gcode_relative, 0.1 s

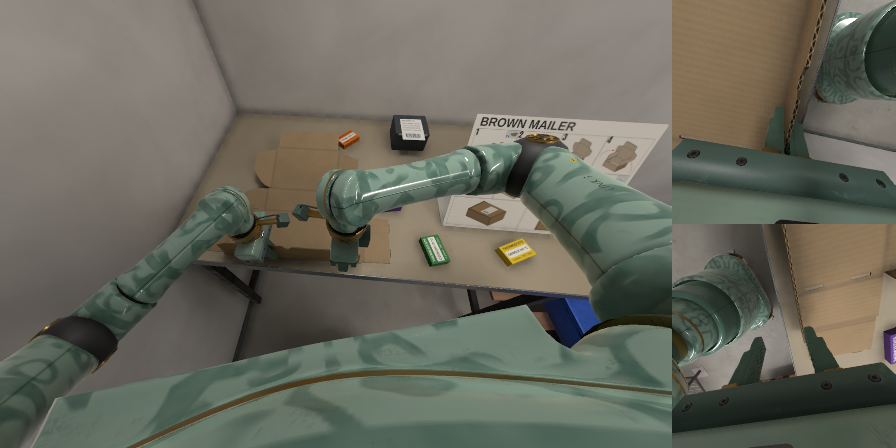R 328 -65 895, 1 0 -100, 97 -25 1, 50. L 402 111 807, -3 -20 -98, -97 25 -2, 3. Base. Camera 132 -12 1359, 51 -9 -85, -17 -98 0

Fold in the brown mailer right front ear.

T1 G91 G1 X-11.7 Y-2.2 Z-16.0 A0.0 B0.0 C0.0 S55.2
T2 G91 G1 X0.0 Y0.0 Z0.0 A0.0 B0.0 C0.0 S0.1
